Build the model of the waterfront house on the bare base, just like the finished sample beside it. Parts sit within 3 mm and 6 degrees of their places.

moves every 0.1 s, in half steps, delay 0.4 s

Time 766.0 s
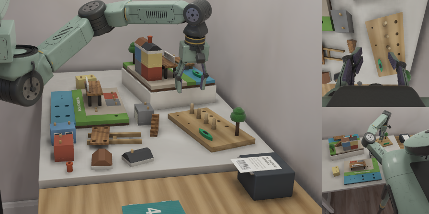C521 R529619618496599515598501521069e449571646

R590498448
R569510461504500499500
R544522478
R523530493
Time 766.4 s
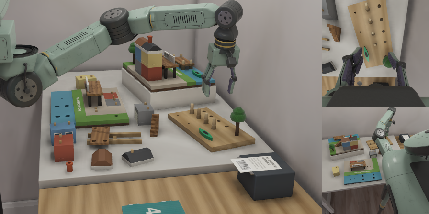C521 R549617607495598518598501521069e468574624

R511530501
R503520503
hold
hold
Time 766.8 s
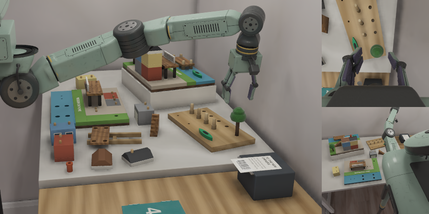C521 R560621601495598520598501521069e477580608

hold
hold
R500510500
R500524500
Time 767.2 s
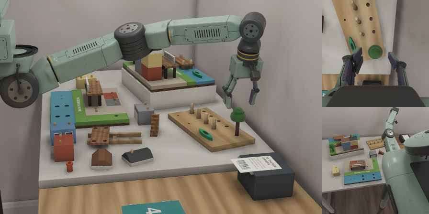C521 R560624601495598520598500521069e477581610

R500544500
R501554502
R500550500
R500532500
R500514500
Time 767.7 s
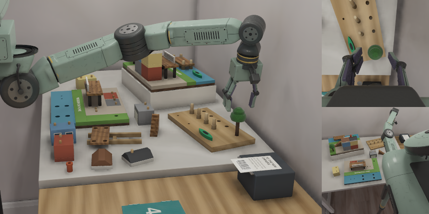C521 R560628601496598520598500521069e477582612

R500504500
hold
R500500500500500500476
hold
